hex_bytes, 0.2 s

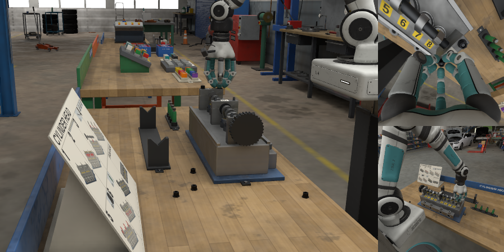R 113 272 1584, 0 100 0, 4 0 100, 20, tips 0 -18 146, 18 -6 147, 11 15 147, -11 14 146, -17 -6 147. Base. Camera 466, 0 26 96, 100 -1 0

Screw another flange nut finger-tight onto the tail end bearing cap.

7FD8057FF802803307DFE8008008007F3801804800800800800800800800800800800800800
